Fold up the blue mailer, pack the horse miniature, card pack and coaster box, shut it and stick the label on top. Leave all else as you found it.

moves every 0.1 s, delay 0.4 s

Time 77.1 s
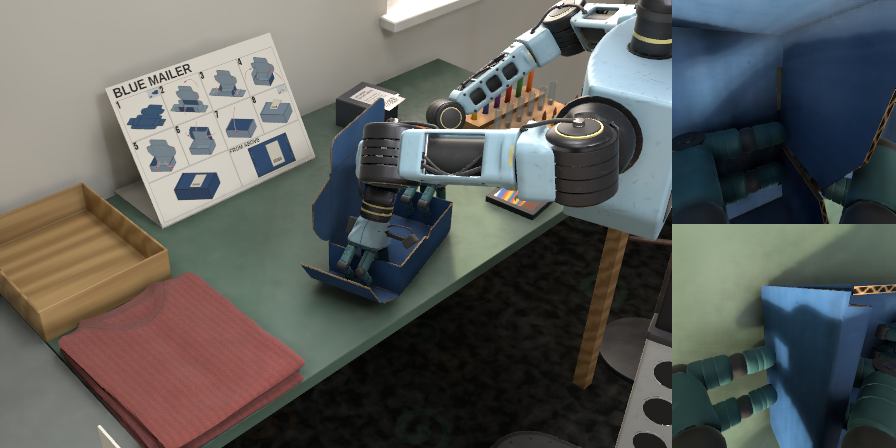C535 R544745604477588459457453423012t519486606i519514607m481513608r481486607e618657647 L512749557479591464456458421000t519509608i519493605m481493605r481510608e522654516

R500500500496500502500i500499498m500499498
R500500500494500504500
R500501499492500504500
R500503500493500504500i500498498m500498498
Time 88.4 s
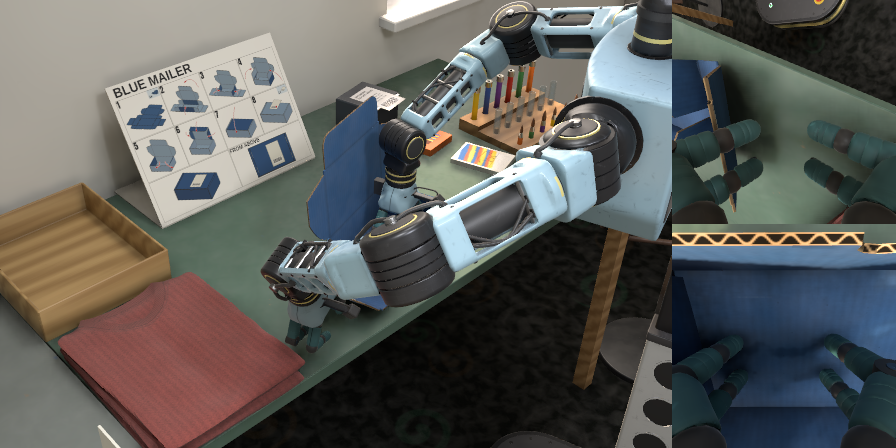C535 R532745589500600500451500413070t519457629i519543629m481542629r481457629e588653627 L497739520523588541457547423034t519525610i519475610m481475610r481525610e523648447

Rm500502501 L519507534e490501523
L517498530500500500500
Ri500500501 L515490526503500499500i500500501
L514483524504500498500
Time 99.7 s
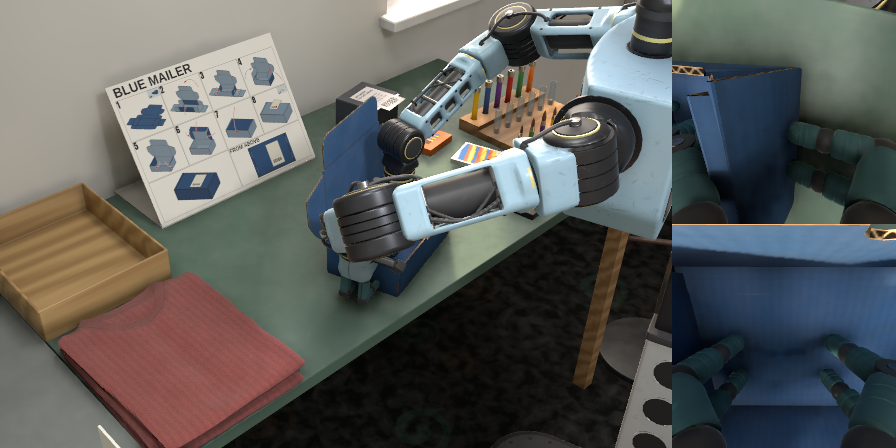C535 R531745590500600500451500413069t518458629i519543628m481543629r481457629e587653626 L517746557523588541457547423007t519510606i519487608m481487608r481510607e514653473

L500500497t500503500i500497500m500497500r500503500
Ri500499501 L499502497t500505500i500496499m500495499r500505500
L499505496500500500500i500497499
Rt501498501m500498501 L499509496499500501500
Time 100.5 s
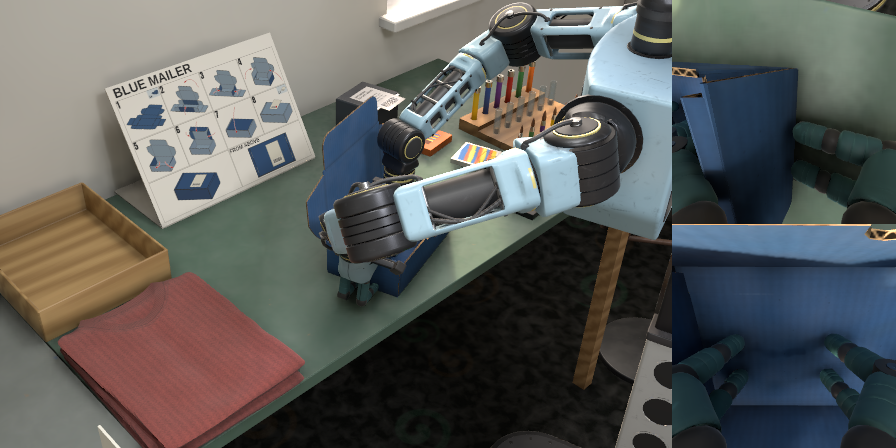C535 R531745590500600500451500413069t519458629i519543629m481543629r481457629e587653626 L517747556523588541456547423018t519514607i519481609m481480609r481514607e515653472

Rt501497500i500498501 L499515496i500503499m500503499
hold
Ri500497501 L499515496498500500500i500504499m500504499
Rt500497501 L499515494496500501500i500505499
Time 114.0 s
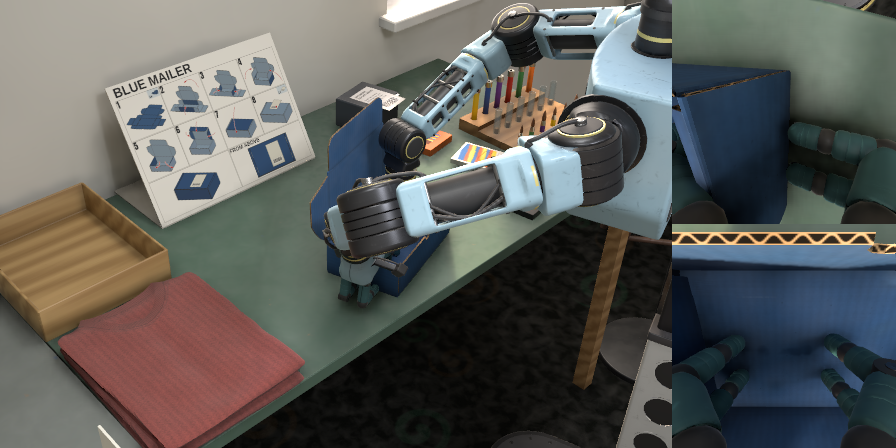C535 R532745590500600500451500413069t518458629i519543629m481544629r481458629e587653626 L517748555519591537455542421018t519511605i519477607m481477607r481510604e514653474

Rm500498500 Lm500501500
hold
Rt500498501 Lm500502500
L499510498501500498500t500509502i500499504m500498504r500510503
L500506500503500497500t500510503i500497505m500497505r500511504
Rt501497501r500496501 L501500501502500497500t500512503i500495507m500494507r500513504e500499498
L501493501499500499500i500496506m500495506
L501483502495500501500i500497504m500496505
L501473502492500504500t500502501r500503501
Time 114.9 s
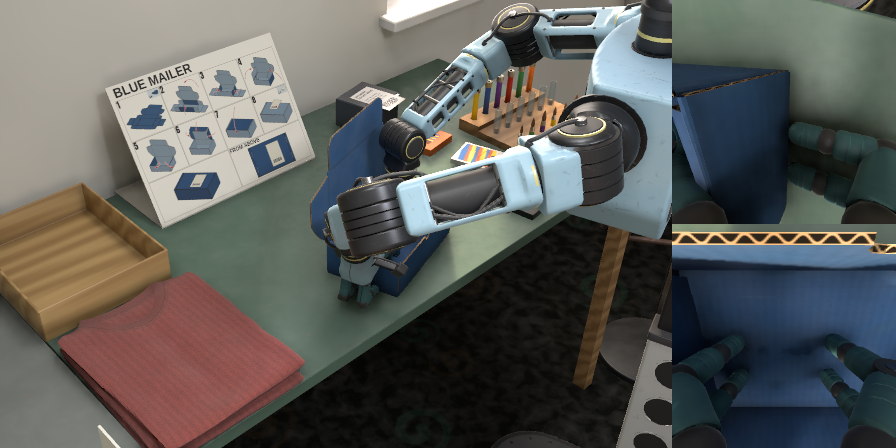C535 R532745590500600500451500413069t518458629i519543629m481543629r481457629e587653626 L517748555519591537455541421020t519512606i519476608m481476608r481511605e514653474

Rt500499500r500499500 L502465502489500506500i500501498m500502498
Ri500506501 L502460503486500507500i500504495m500505495
Rm500501501 L501457503485500508500i500505494m500506493e495464518
Ri500507500r500500501 L501456503483500509500m500504495e496465521
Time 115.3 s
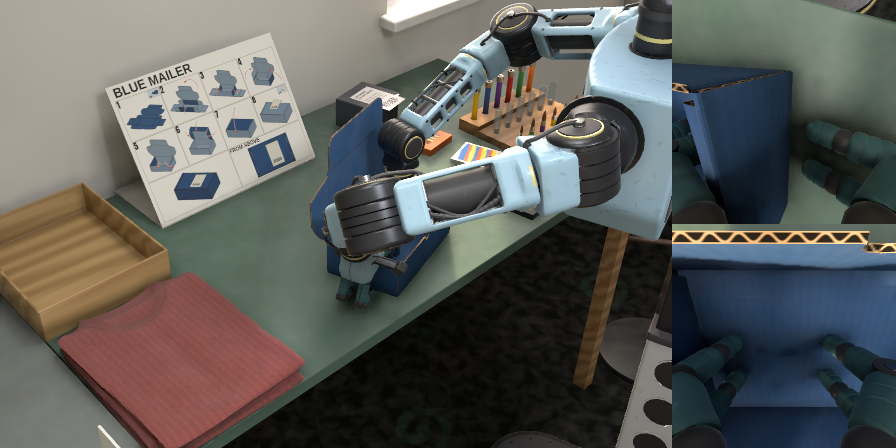C535 R532745589501600500451500413069t519456629i519541629m481541629r481455629e587653626 L517747555520591536456541421038t519524609i519470615m481469615r481523608e514651474

Rm500501501 L500463502485500508500e498471518
Rr500501500e500503497 L500475502e499481514
Rt500499500i500507500m500502500
Rt500500501m500502501 L500496501
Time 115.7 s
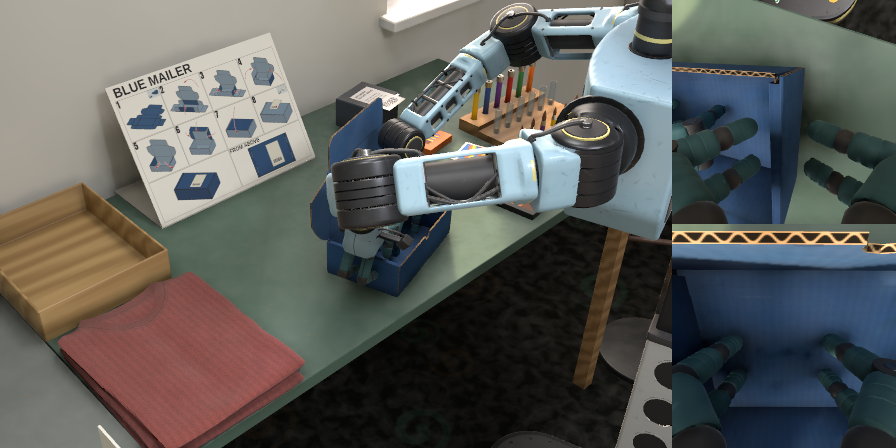C535 R532745589501600499451500413069t519456629i519541629m481541629r481455629e588653626 L517735556514596525453529416036t519525610i519473612m481473612r481525609e512643477

Rt500500501r500501501
Rr500501501
Ri500504501
R502506501t500489503i500513502m500512503r500492503
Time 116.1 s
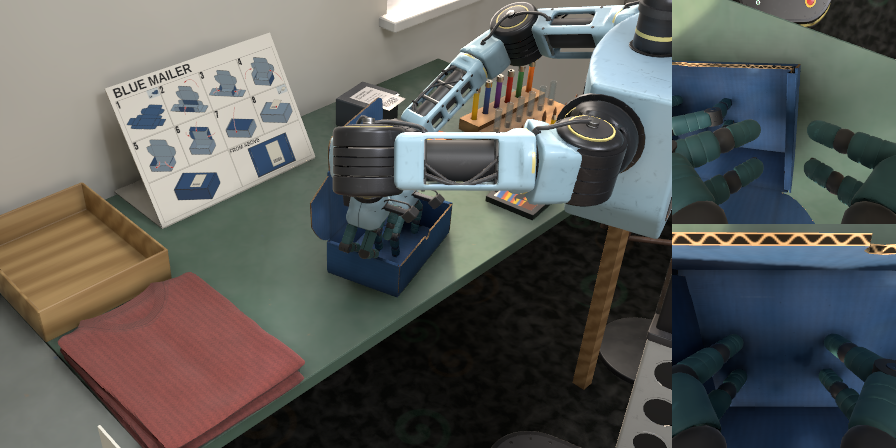C535 R532745590500600500451500413070t519457629i519543629m481542629r481456629e587653626 L517726556507599513452515414034t519525610i519475610m481475609r481525609e512635482

R502495501t500488503i500514502m500514503r500490503
R503484501t500486502m500516503r500489503
R503474500500501501500t500490500i500499501m500514501r500496501
R504457500t500499500i500495501m500501500r500502500
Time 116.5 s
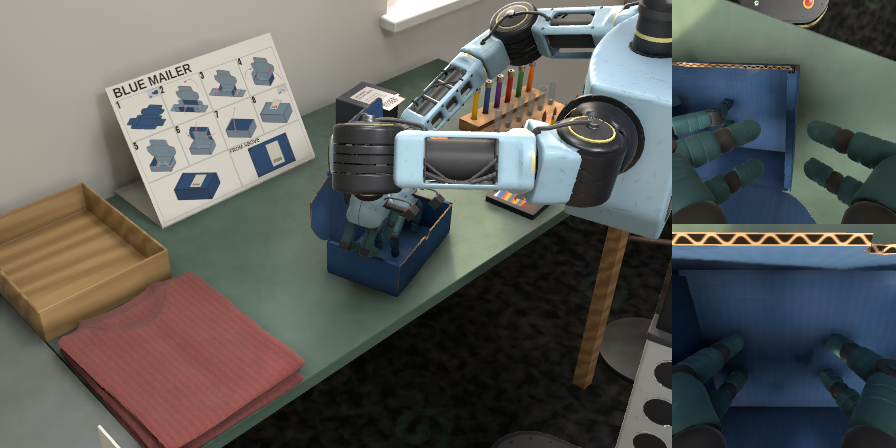C535 R532745590500600500451500413074t519457630i519547630m481542630r481456630e587653626 L518725556507599512452514413034t519525610i519475610m481475609r481525609e512635482

R505443502t500514501i500478502m500477500r500521500
R508445508t500502499i500496500m500499499r500501499
R510460514t500501499m500500499e512476516
R510481516m500507498
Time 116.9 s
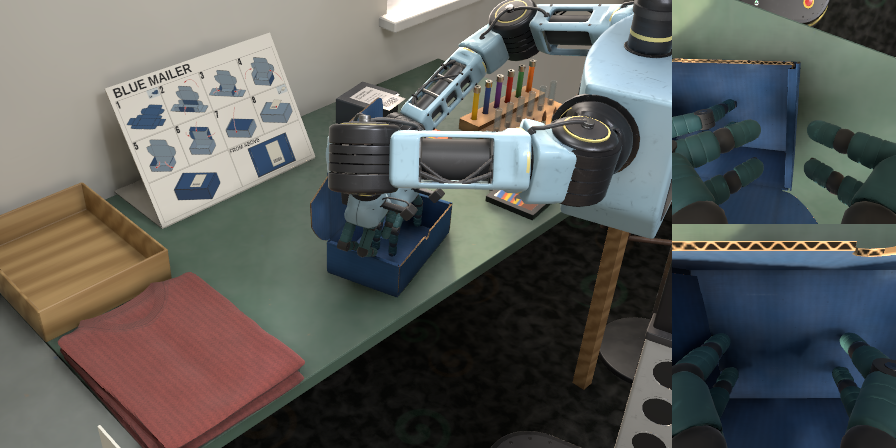C535 R532741590500600500451500413097t519443632i519557631m481557632r481446632e588651628 L517726556507599512452514413034t519525610i519475610m481475609r481525609e512635482

R508498513
R505508507
R503512502
R501514499
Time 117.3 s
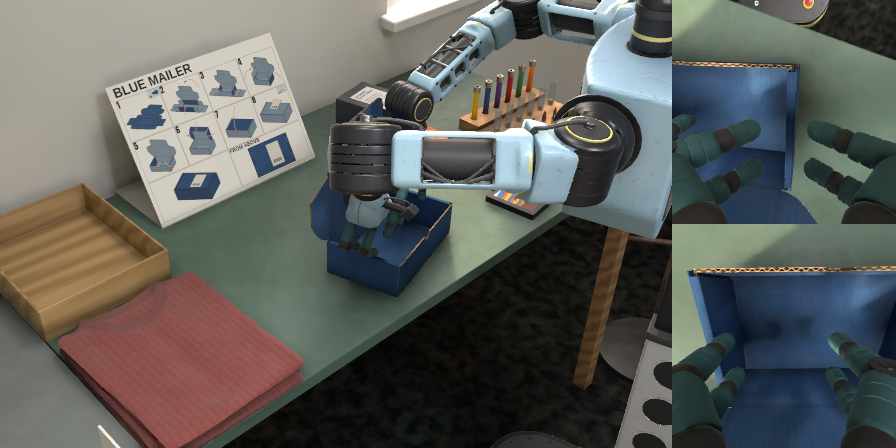C535 R534726592499600500450500413085t519448631i519549632m481551632r481451632e592642633 L517726556507599512452514413034t519525610i519475610m481475609r481525609e512635482

R501514499
R501516499r500501500
hold
Rt500504501r500504501
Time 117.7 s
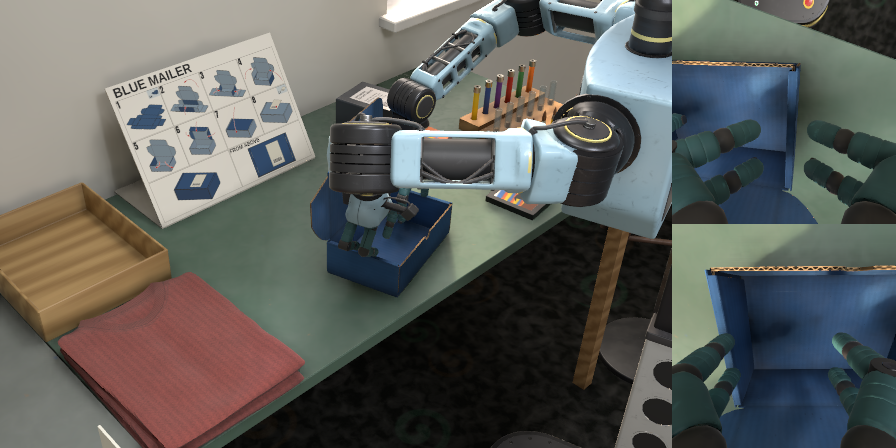C535 R535727595500600500450500413087t519448631i519551631m481552631r481448631e593641635 L517726556507599512452514413034t519525610i519475610m481475609r481525609e512635482

Rt500507501r500506501
Rt500508502r500508502
Rt500510502r500509502
Rr500510502
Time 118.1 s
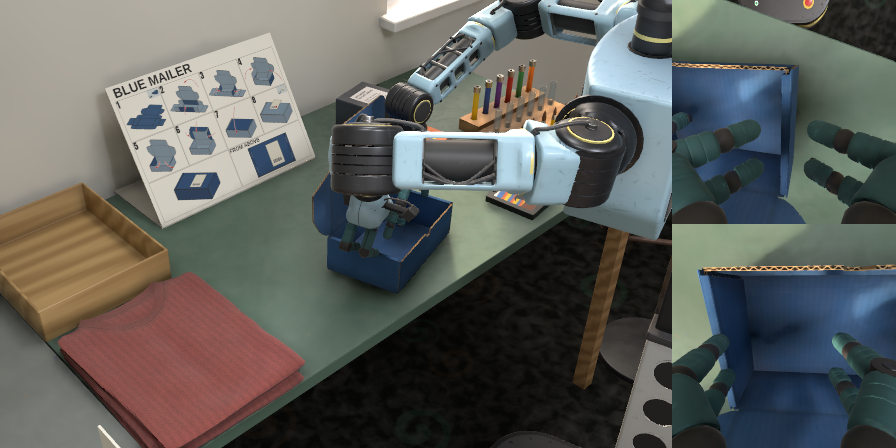C535 R535728594502600504451504413092t519443630i519551631m481552631r481443630e591642633 L517726556507599512452514413034t519525610i519475610m481475609r481525609e512635482

Rt500511503
Rt500511503r500510503
Rt500511503r500510503
Rr500510502
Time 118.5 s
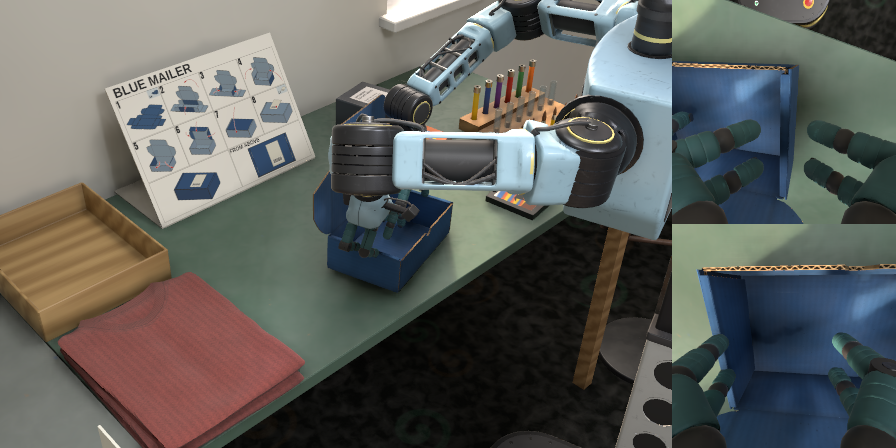C535 R535728594502600505451505413091t519444630i519551631m481552631r481444630e591642633 L517726556507599512452514413034t519525610i519475610m481475609r481525609e512635482

Rt500510502r500510502
Rt500510502
R502507501t500510502
R502498501t500510502
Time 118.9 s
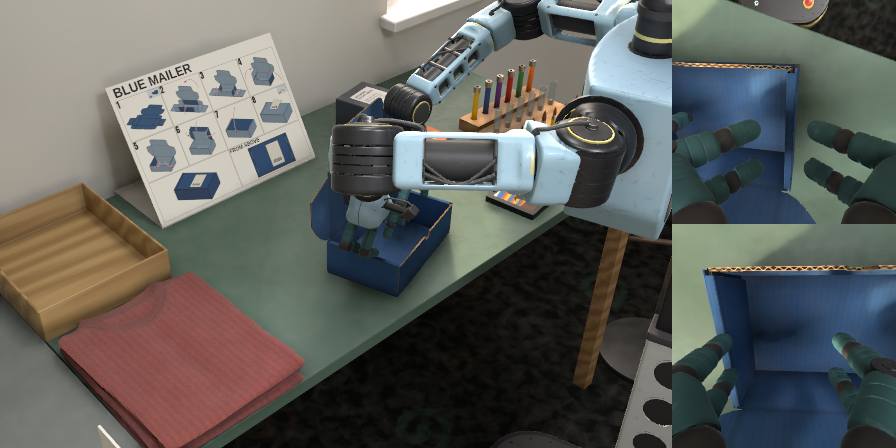C535 R535728594503600505450506413088t519447631i519551631m481552631r481447631e591642632 L517726556507599512452514413034t519525610i519475610m481475609r481525609e512635482

R502495500t500510502
R500495498
R499499496t500506501
R500505496t500502500r500501500
R501509497t500494499r500494499
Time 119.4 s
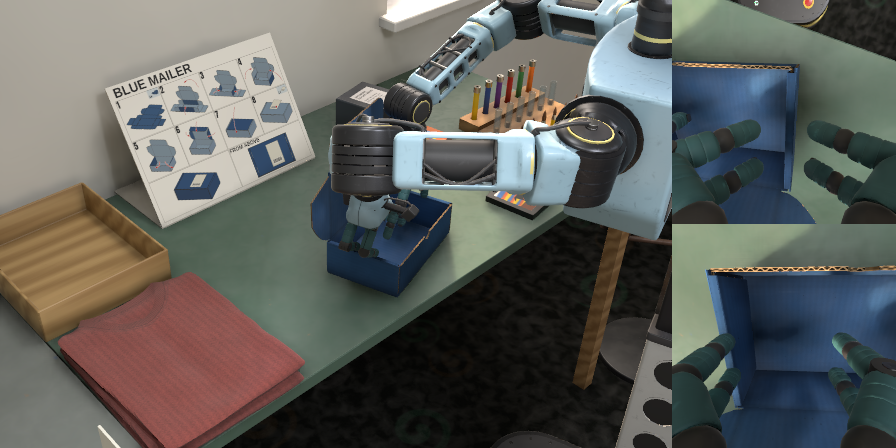C535 R535728595503600505450505413086t519449631i519551631m481552631r481450631e591642633 L517726556507599512452514413034t519525610i519475610m481475609r481525609e512635482

R501512499t500492498r500493498
R501513499r500494499
R500513499
R500510499t500498500
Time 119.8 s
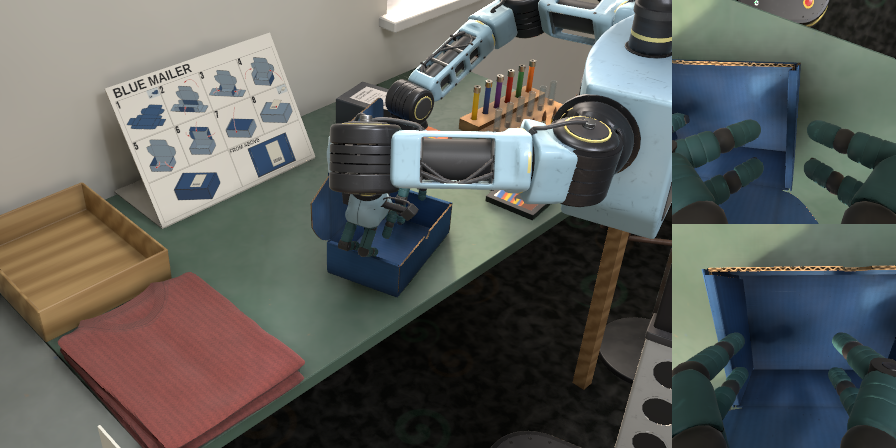C535 R535727594500600501450501413078t519457633i519551631m481552631r481456633e592642634 L517726556507599512452514413034t519525610i519475610m481475609r481525609e512635482

R501506500
hold
hold
hold
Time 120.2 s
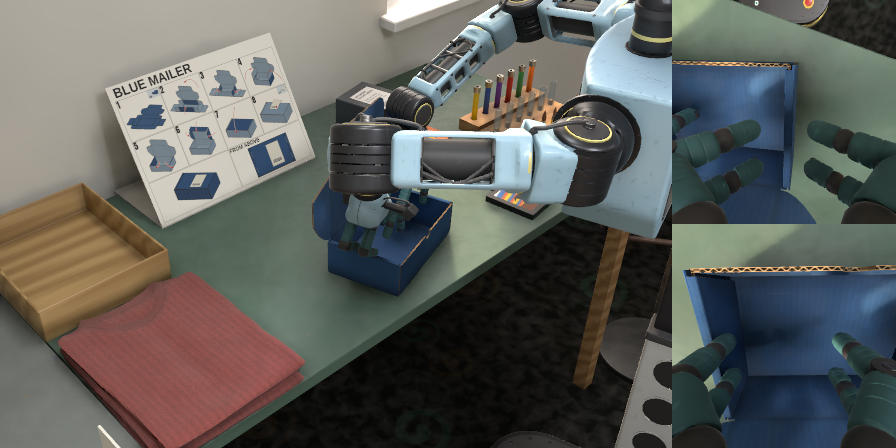C535 R535731594500600500450500413086t519449631i519551631m481552631r481450631e592644634 L517726556507599512452514413034t519525610i519475610m481475609r481525609e512635482

hold
hold
hold
R502501500
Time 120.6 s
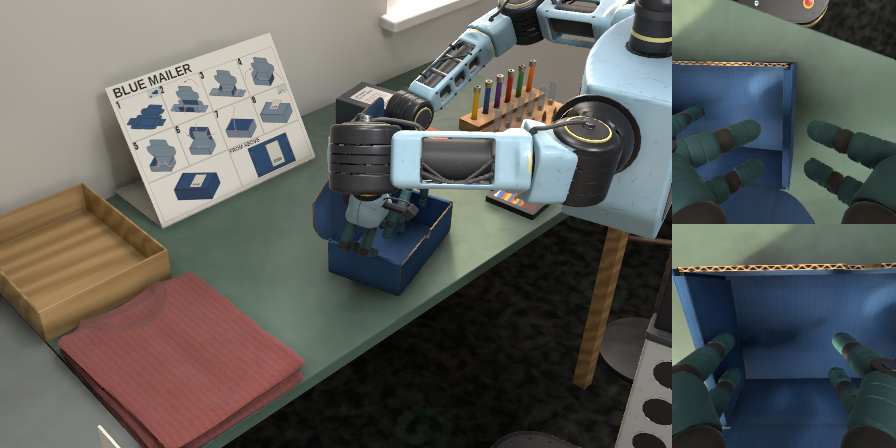C535 R535732594500600500450500413087t519448631i519551631m481552631r481449631e592645633 L517726556507599512452514413034t519525610i519475610m481475609r481525609e512635482

hold
Rt500500499
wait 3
R502496500t500500501 L501496498
R506479500e503487505 L502477492499501501500
R512462501e510476512 L503456484
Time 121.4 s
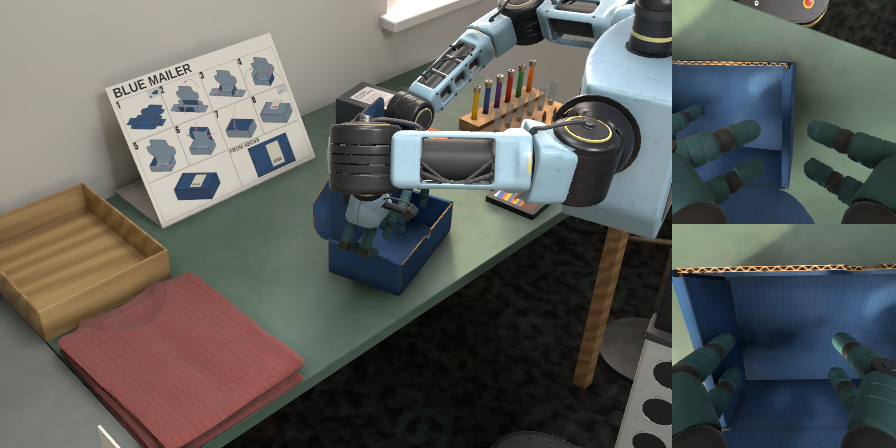C535 R535733594500600500450500413086t519449630i519551631m481552631r481449631e592645634 L517726556507599512452514413034t519525610i519475610m481475609r481525609e512635482

R527459509500501500500 L505441470498501502500
R544469518500502500500 L508436458497501502500
R558484527500504499500 L509435450495501502500e515472446
R566496533500505499500 L509436447495501502500e520475444
R570503536500505499500 L509436445494501502500
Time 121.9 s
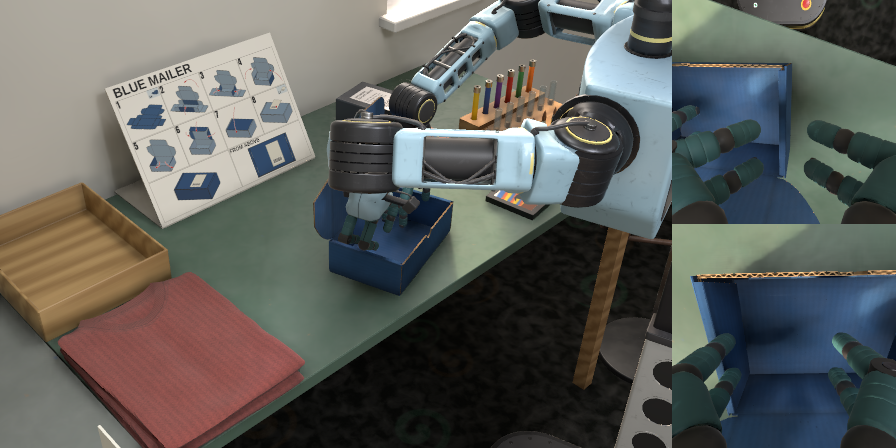C535 R537727594500600500450500413086t519449631i519551631m481552631r481449631e593642635 L517719554506599512451513414034t519525610i519475610m481475609r481525609e512632479

R572506538500505499500 L509436445494501502500
R573507538500505499500 L510436444494501502500
R573507537500506499500 L510437443494501502500
R572507536500506499500 L510437443494501502500
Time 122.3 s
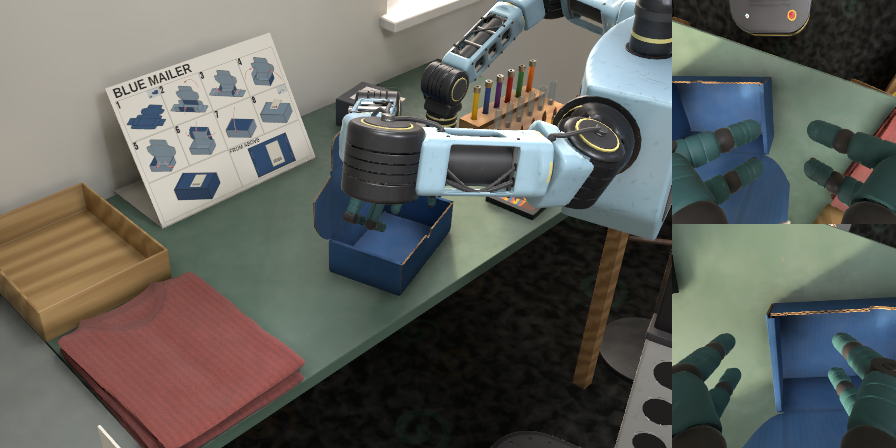C535 R553721602499600500447500415086t519449631i519551631m481552631r481449631e606637645 L519699539504600509450510414034t519525610i519475610m481475609r481525609e516624463

R572507536500506499500 L509440446494501501500
R573507536500505499500 L507456460
R569507534500505499500 L504474476496500500500
R552506525 L502489489
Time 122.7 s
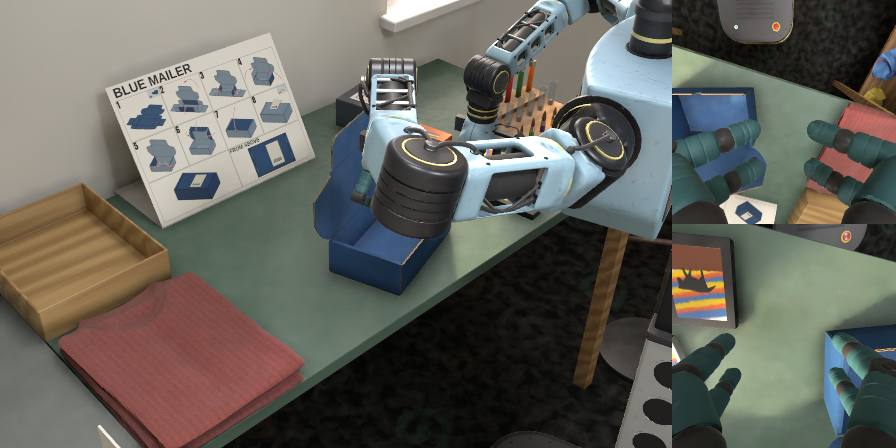C535 R574723614499600500442499418086t519449631i519551631m481552631r481449631e629637653 L522680522501600505449505414034t519525610i519475610m481475609r481525609e525622445

R532504515
hold
hold
hold
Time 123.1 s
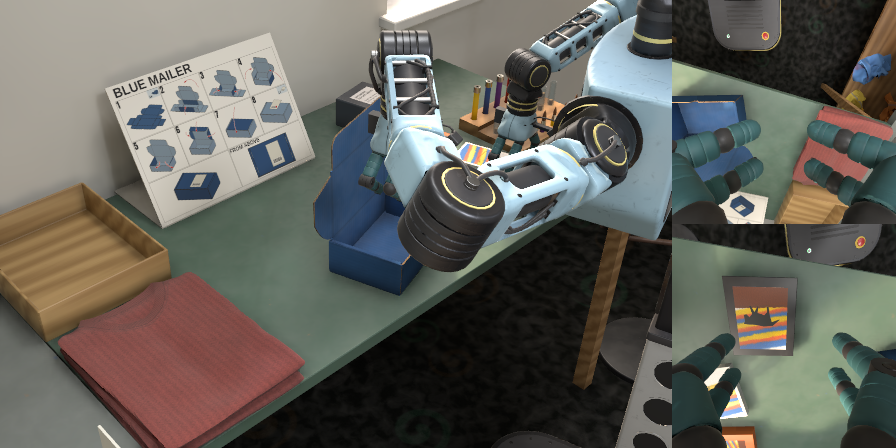C535 R595725625499600500438499422086t519449631i519551631m481552631r481449631e658640651 L524666510500600501449501414034t519525610i519475610m481475609r481525609e532625435

hold
hold
hold
L501499499
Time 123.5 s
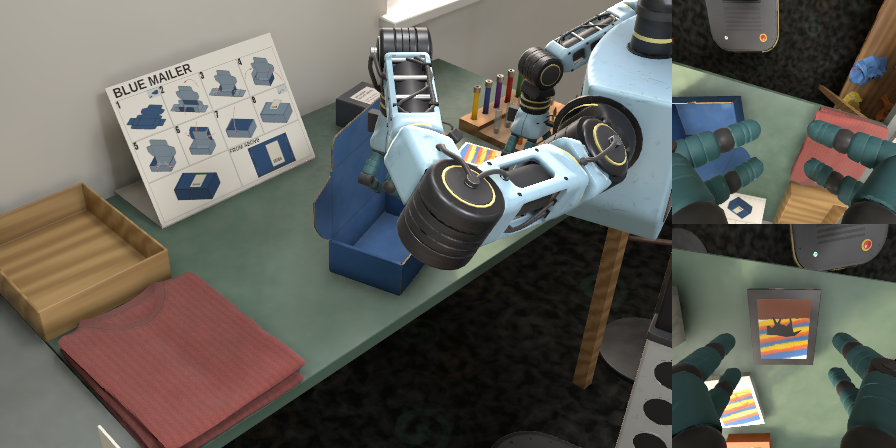C535 R600726627500600500437500422086t519449631i519551631m481552631r481449631e668641648 L524666510500600500449500414034t519525610i519475610m481475609r481525609e532625435

L502499499
hold
L502499499
hold
L501499499
hold
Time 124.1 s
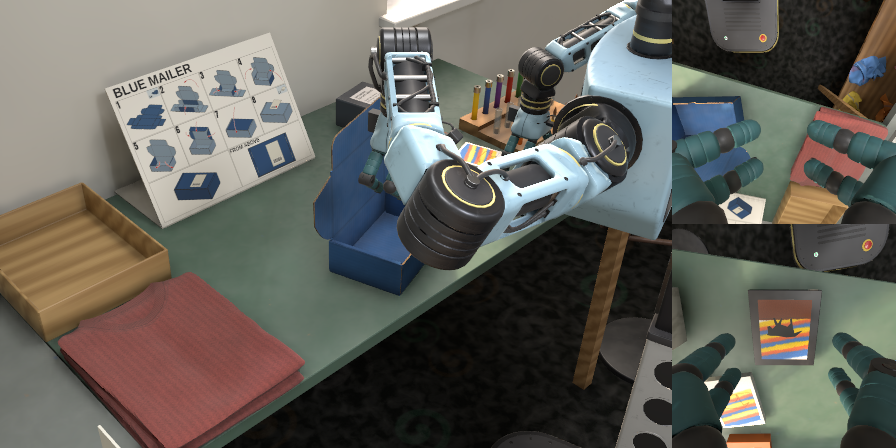C535 R601726627500600500437500422086t519449631i519551631m481552631r481449631e668641647 L524666510500600500449500414034t519525610i519475610m481475609r481525609e532625435

hold
Rt500499500i500501500r500499500
Rt500495500i500505500m500504501r500495500
Rt500490500i500510500m500509501r500490500
Rt500488500i500513500m500512500r500487500
Rt500490499i500511499m500510499r500489499
hold
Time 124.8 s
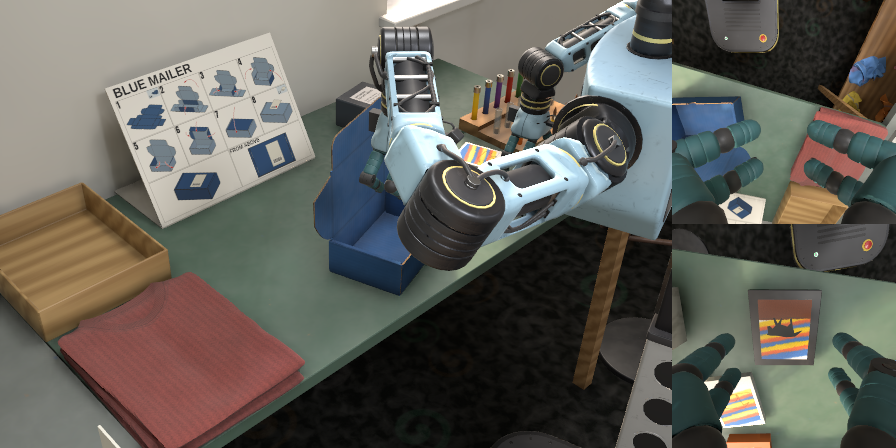C535 R601726627500600500437500422087t519448632i519552631m481552631r481449631e668641648 L524666510500600500449500414034t519525610i519475610m481475609r481525609e533625435

Rt500498500m500503500r500497500
Ri500501500r500499500
hold
Lt500502503i500498503m500498503r500502503
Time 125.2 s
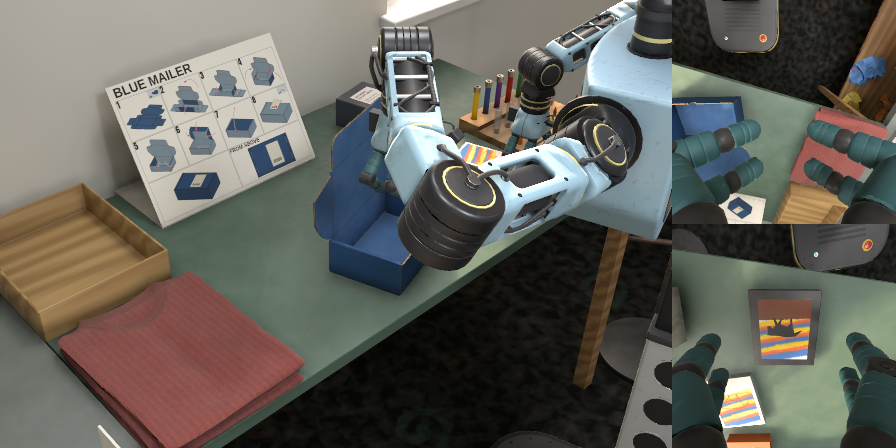C535 R601726627500600500437500422112t519435631i519565631m481564631r481436631e668641648 L524666510500600500449500414034t519525610i519475610m481475609r481525609e533625435

Lt500511512i500490512m500490512r500511512
Lt500524519i500475520m500475520r500525520
Lt500532518i500466519m500466519r500534519
Lt500529509i500470511m500470511r500530511
Li500483504m500483504r500517504
Lt500508500i500491500m500491500r500509500
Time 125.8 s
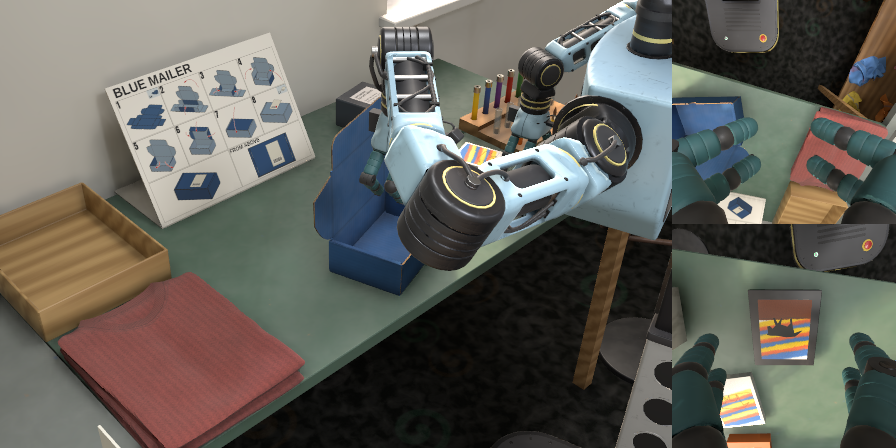C535 R601726627500600500437500422112t519434631i519566631m481566631r481434631e668641648 L524666510500600500449500414046t519532618i519469617m481470616r481531616e533625435

Li500496499
hold
R500510499500501500500i500499500
R500529498
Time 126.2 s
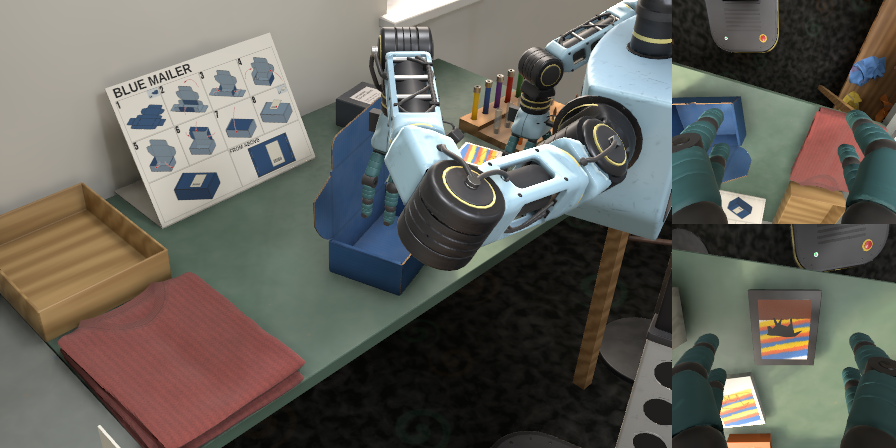C535 R601726627500600500437500422112t519434631i519566631m481566631r481434631e668641648 L524666510500600500449500414111t519564631i519437632m481437632r481563631e533625435

R500541498500502500500
R500542498e478509507
R501536499
R501531499
R501525499
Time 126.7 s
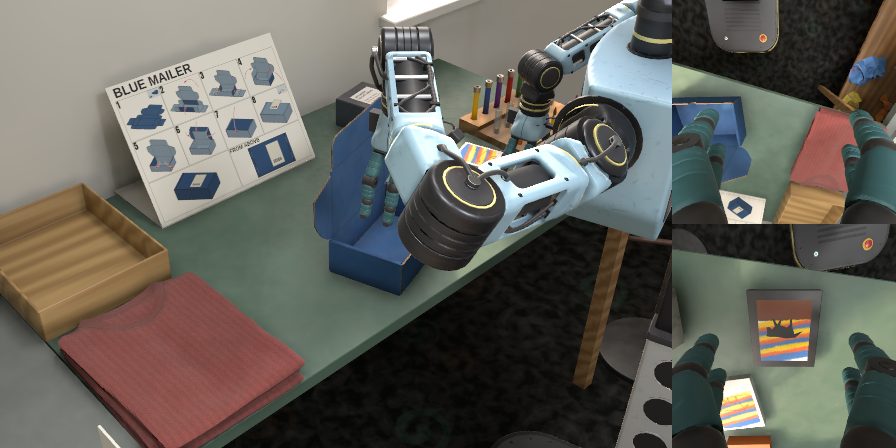C535 R600728627500600500437500423112t519434631i519566631m481566631r481434631e666641648 L524666510500600500449500414112t519566631i519434631m481434631r481566631e533625435

R501516499
hold
hold
Rt500512500i500488500m500488500r500512500
